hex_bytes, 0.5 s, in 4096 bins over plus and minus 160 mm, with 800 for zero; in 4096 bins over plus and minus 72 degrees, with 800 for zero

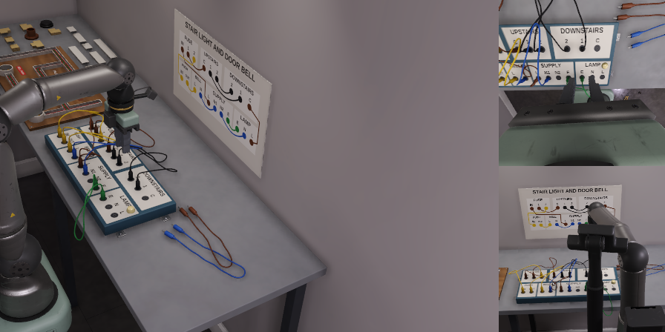R -267 967 1371, -1 100 0, 61 0 -80, 26. Base. Camera 1168, 5 59 80, 100 -9 0

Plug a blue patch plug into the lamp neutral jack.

8DDBED84A8866A4BF7C46800800800
